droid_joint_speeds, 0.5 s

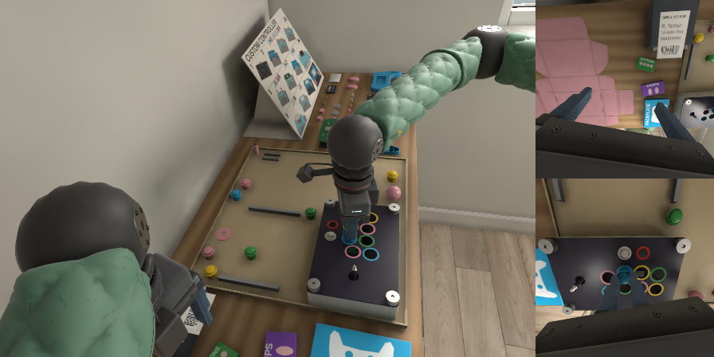R joints 86 31 -85 111 -93 94 50, 684 -3 887, 0 0 -100, 50 -87 0, 18. L joints 106 62 -93 105 100 -98 43, 742 394 1043, 0 0 -100, 0 -100 0, 110. Torso joints 549. Base. Camera 514 461 1447, 46 -61 -65, -84 -52 -11

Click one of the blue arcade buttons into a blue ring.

[-0.01, 0.00, -0.01, 0.00, -0.01, -0.01, 0.00, 1.00, 0.00, 0.00, 0.00, 0.00, 0.00, 0.00, 0.00, 0.00, 0.000, 0.000, 0.000, 0.000]
